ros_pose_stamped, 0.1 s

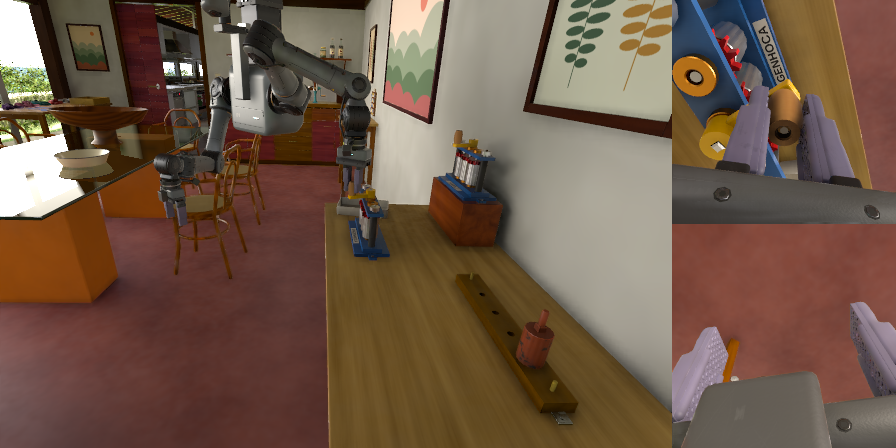R 461 42 783, 0 0 -100, 0 -100 0, 94. L 157 642 984, 0 0 -100, 25 -97 0, 24. Base. Camera 955 1286 1303, -69 -61 -40, -67 74 4
right_pose: {position: {x: 0.4611, y: 0.0422, z: 0.7834}, orientation: {x: -1.000, y: 0.000, z: 0.000, w: 0.000}}
right_gripper: {position: 0.0940}
left_pose: {position: {x: 0.1571, y: 0.6424, z: 0.9842}, orientation: {x: 0.992, y: 0.127, z: -0.001, w: 0.001}}
left_gripper: {position: 0.0242}
base: {forward: 0.0000, left: 0.0000, turn_left: 0.000}

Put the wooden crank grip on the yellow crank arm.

right_pose: {position: {x: 0.4612, y: 0.0422, z: 0.7835}, orientation: {x: -1.000, y: 0.000, z: 0.000, w: 0.000}}
left_pose: {position: {x: 0.1573, y: 0.6424, z: 0.9844}, orientation: {x: 0.992, y: 0.127, z: -0.001, w: 0.001}}
left_gripper: {position: 0.0382}
base: {forward: 0.0001, left: 0.0002, turn_left: 0.000}
